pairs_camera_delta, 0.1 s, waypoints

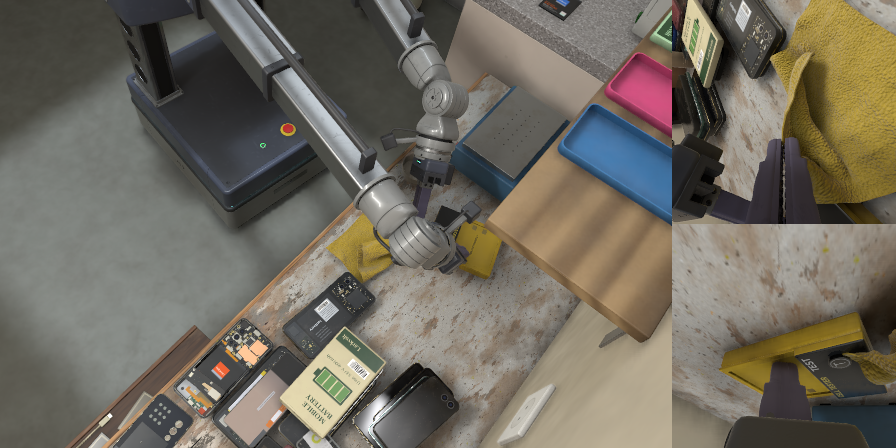R 230 52 1065, 48 11 87, -51 -78 37, 0. L 138 16 1045, -20 95 24, -16 -27 95, 2. Camera 1740, 7 -46 -88

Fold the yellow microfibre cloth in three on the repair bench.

R: position x=-1 y=+1 z=+2 rotation rx=-0.3 ry=-0.8 rz=+0.3 | L: position x=-5 y=+0 z=-5 rotation rx=-1.3 ry=+0.2 rz=-0.2 grip=-2
